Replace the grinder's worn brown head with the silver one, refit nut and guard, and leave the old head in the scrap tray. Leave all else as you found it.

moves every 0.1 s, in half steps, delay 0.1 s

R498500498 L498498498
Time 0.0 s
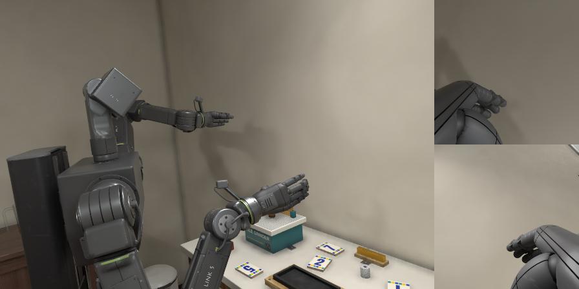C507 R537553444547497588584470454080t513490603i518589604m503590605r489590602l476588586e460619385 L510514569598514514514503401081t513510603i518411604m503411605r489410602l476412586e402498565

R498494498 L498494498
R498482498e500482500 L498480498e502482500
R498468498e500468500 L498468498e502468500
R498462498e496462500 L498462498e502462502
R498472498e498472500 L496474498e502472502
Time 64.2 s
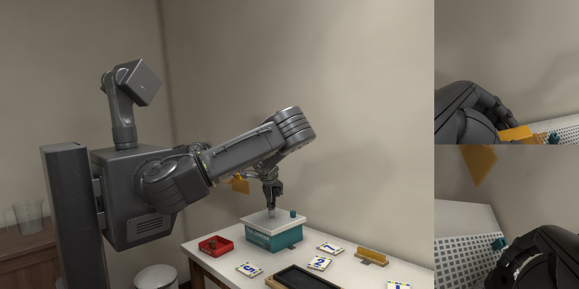C507 R538593526500600499546501589024t512521604i520557605m505558605r492536547l482535543e540519438 L512573567542567438417500444011t512473605i519449605m505449605r491464547l482465543e400560583

R500502498502612498500e475496573
R500500496502612498500e466488584
R500500496500612498500t502513497i499494499e458488590
R500502496500606498500e450482590
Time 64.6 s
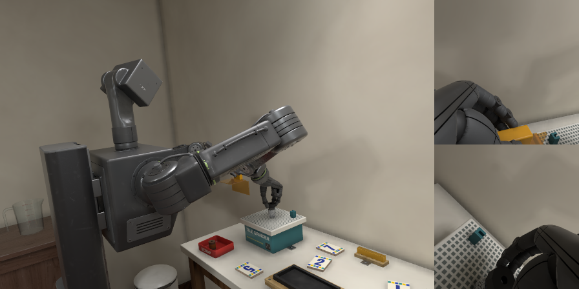C507 R539593526499600500585501553024t512521604i520557605m505558605r492536547l482535543e538518446 L512573567542567438417500444011t512473605i519449605m505449605r491464547l482465543e401560583

R498502496500578498500
R498500496500546498500
hold
hold
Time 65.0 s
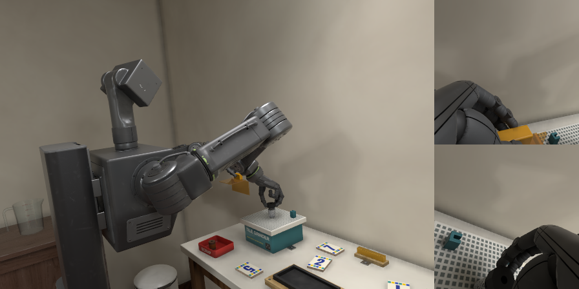C507 R539593526500600500600500508024t513521604i520557605m505558605r492536547l482535543e531516457 L512573567542567438417500444011t512473605i519449605m505449605r491464547l482465543e401560583

hold
R498502496
Rt501510498i499495499m499494498
R500502496t500503500i500498500m500498500
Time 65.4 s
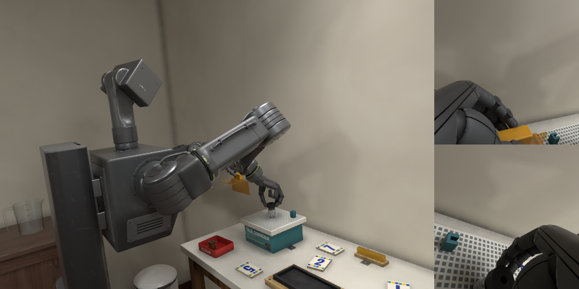C507 R539593526500600500600500506024t513521604i520557605m505558605r492536547l482535543e531516458 L512573567542567438417500444011t512473605i519449605m505449605r491464547l482465543e401560583

R502502496t500499500i500501500m500501500
R504502496t500499500i500501500
R506502500500498500500t500498500i500502500m500502500
R513500511500492500500t500498500i500503500m500503500 Lt500485495i500507498m500506498
R519500525500484500500t500496500i500506500m500505500r500499501l500500501e496506510
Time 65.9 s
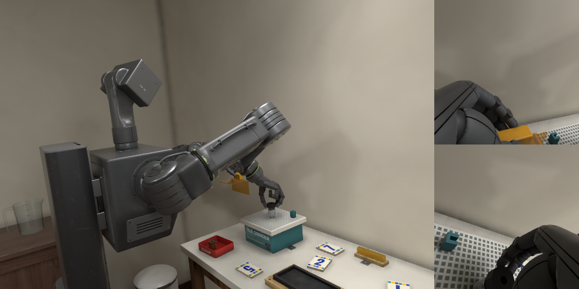C507 R539594526500600500600500507030t513517605i520559605m505559605r492536547l482535543e531516458 L512573567542567438417500444011t512473605i519449605m505449605r491464547l482465543e401560583

R529498531500476500500t500497500r500499504l500499503
R535498528500474500500m500503500r500499503
R541500514502472500500r500499505l501498503
R540500500502472498500t501506499r500499504l501499503e523516471
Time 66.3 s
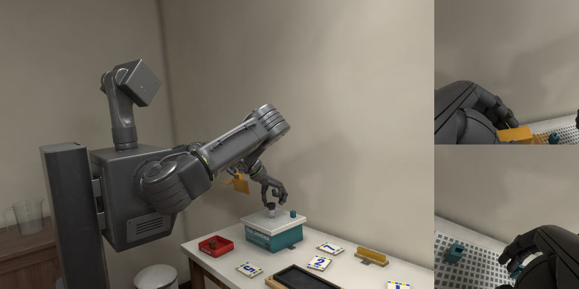C507 R543594531500600499599501517043t512508605i520564605m505564605r492535550l482534546e531517458 L512573567542567438417500444011t511473604i520450605m505449606r491464547l482465543e401560583

R535500482502472498500t499508499r500500504l501499502e530520459 Lt503485495i499506498
R525500469500472500500t496509499r500500502e532516449
R508500460500472500500t492506500l500500501
R490500458500470500500t490501500l500500501
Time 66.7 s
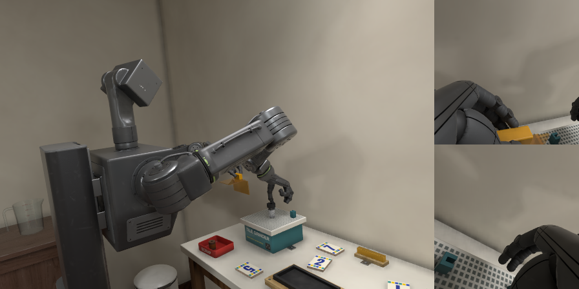C507 R548594531500600499595500532035t521516604i520564605m505565605r492534555l482533548e535519453 L512573568542567438417500444011t511473604i520449605m505449606r491464547l482465543e401560583

R470500465500470500500t489495501l500500501
R457500478500470500500t492491501l500500501
R452500496500472500500t496489501
R454500512502472500500t500490501
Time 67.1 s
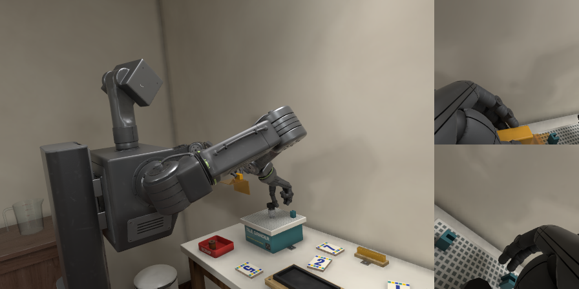C507 R545594525500600499588500548033t507519604i520564605m505565605r492534555l482533550e538518445 L513573567542567438417500444011t512473604i520449605m505449606r491464547l482465543e400560583

R465500528500472500500t502493501
R476500537500472500500t505496501
R494500542500472500500t507498501e493508524
R508500542502472500500t508502500
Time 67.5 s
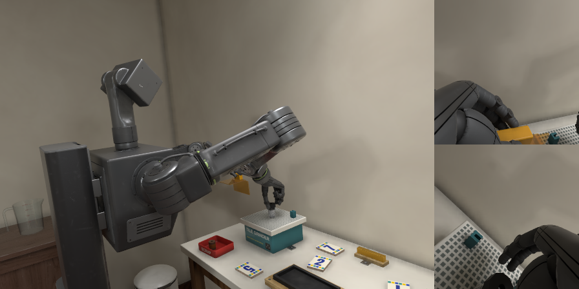C507 R540594529500600499580500559043t505509604i520564605m505565605r492534555l482533550e538519447 L512573567542567438417500444011t512473604i520449605m505449606r491464547l482465543e400560583

R523500531502472500500t508505500 Lt503485495
R533500521502472500500t506509500
R538498502502472500500t502511500
R535498486502472500500t498511499
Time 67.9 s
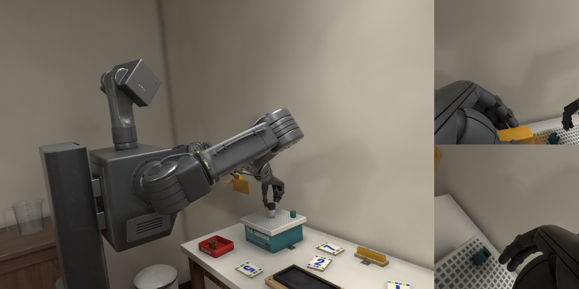C507 R542594535500600499569500573045t519507605i520564605m505565605r492534555l482533550e538521448 L512573567542567438417500444011t512473604i520449605m505449606r491464547l482465543e400560583

R525500471500472500500t494509499
R512500459500472500500
R494502456500472500500t490498501
R476502459500472500500t490492502e508492462
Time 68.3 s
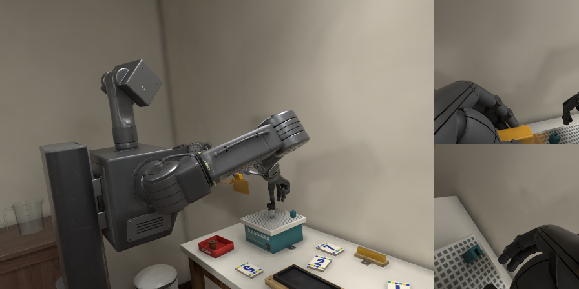C507 R546594532500600500557500582026t518526602i520564605m505565605r492534555l482533550e540521441 L512573567542567438417500444011t512473604i520449605m505449606r491464547l482465543e401560583

R461502470500472500500t493487502
R451502482500472500500t498485502
R452500502500472500500t502486501
R457500518500472500500t506490501
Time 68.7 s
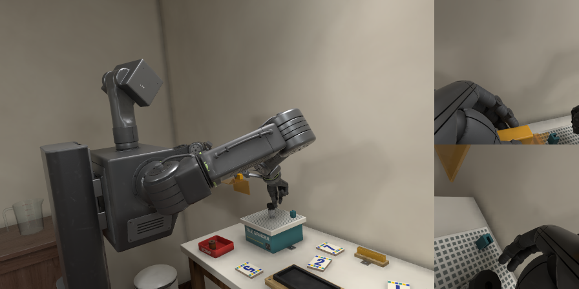C507 R541594528501600500544500590037t504515604i520564605m505565605r492534555l482533550e541520438 L513573567542567438417500444011t512473604i520449605m505449606r491464547l482465543e400560583

R469500533500472502500t508495501 Lt504485495
R484500539500472502500t508500501
R502500540502472500500t507504501
R516500533502472500500t504506500
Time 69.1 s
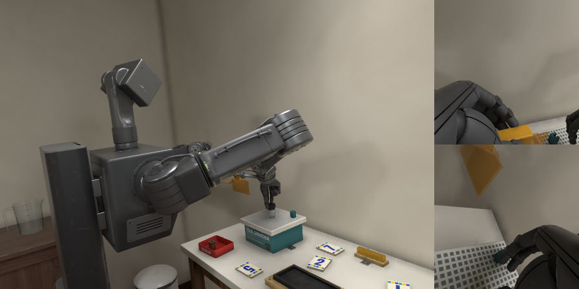C507 R537594533500600499529501596048t513504605i520564605m505565605r492534555l482533550e540522442 L512573567542567438417500444011t514473604i520449605m505449606r491464547l482465543e400560583

R527498521502472500500t501510500
R534500504502474500500t497512500
R535500486500472500500t494511500
R531502471500472500500
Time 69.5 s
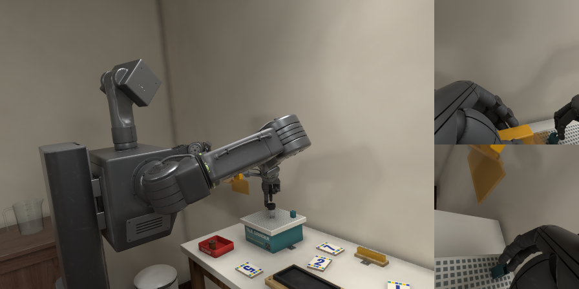C507 R540594537500600500514500599037t522515604i520564605m505565605r492534555l482533550e541526442 L512573567542567438417500444011t514473604i520449605m505449606r491464547l482465543e400560583

R516502457500472500500t490499500 Lt501486495
R500502450502472500500t489493500e514518457
R480502453500472500500t492488501e510512462
R464500462500472500500t497485501e507508474
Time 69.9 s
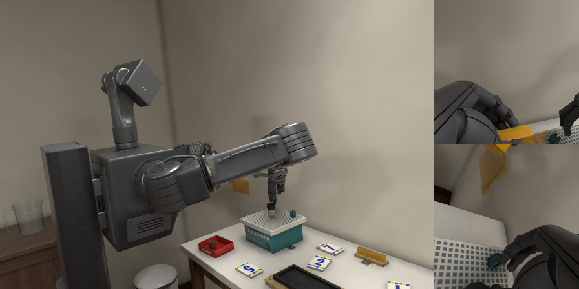C507 R542594532500600500499500600027t509525603i520564605m505565605r492534555l482533550e543529436 L513573567542567438417500444011t513473604i520449605m505449606r491464547l482465543e401560583

R455500478500472500500t501487501
R452500494500472500500t505490501
R456500510500472500500t508495501
R465500524500472500500t509500501
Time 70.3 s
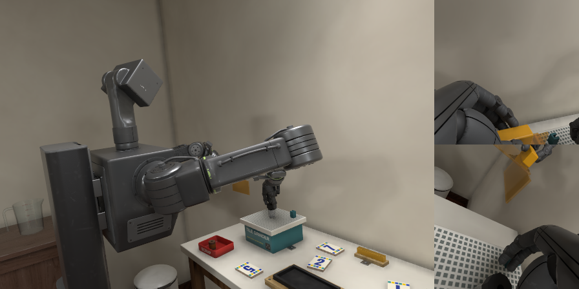C507 R536594529501600500484500599045t505507604i520564605m505565605r492534555l482533550e544530435 L512573567542567438417500444011t513473604i520449605m505449606r491464547l482465543e400560583

R479500533500472502500t509505501
R492500538500472502500t506509500
R510500534500472502500t503512500
R523500523502472500500t497514500
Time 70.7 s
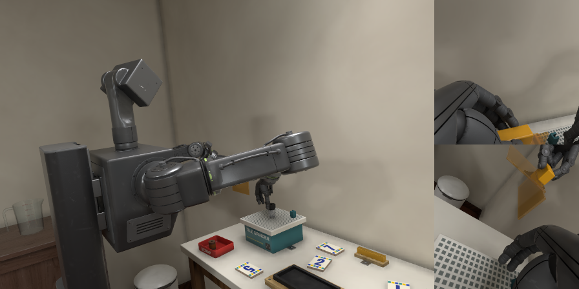C507 R533594534500600500468500595048t520504604i520564605m505565605r492534555l482533550e543535441 L512573567542567439417500444011t513473604i520449605m505449606r491464547l482465543e400560583

R534500506502472500500t495512500
R538502490502472500500t490506500
R533502471500472500500t490500500
R524502457500472500500t490495501
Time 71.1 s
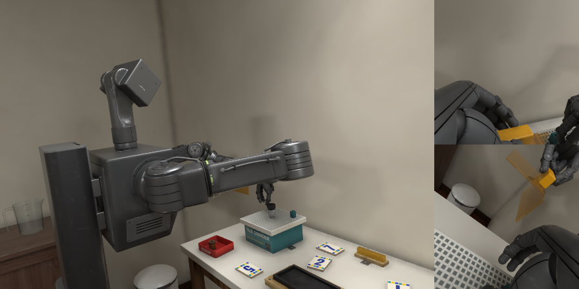C507 R536594536500600500456500590029t520522603i520564605m505565605r492534555l482533550e543539443 L512573567542567438417500444011t513473604i520449605m505449606r491464547l482465543e400560583

R512502445500472500500t493490501e509510472
R499502440500472500500t497486502
R496500452t501486501
Rt505489501
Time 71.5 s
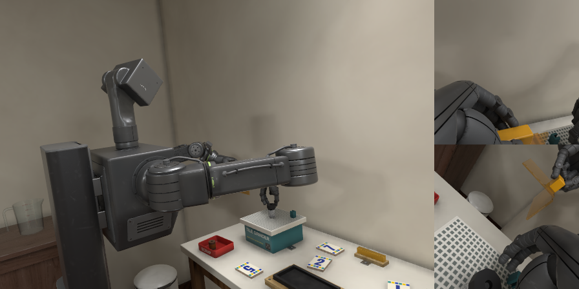C507 R539594530500600500443500582033t505519603i520564605m505565605r492534555l482533550e544541439 L513573567542567438417500444011t513473604i520449605m505449606r491464547l482465543e400559583

R497498486500496500500t505497500
Rt504502500
Rt502504500
Rt501503500
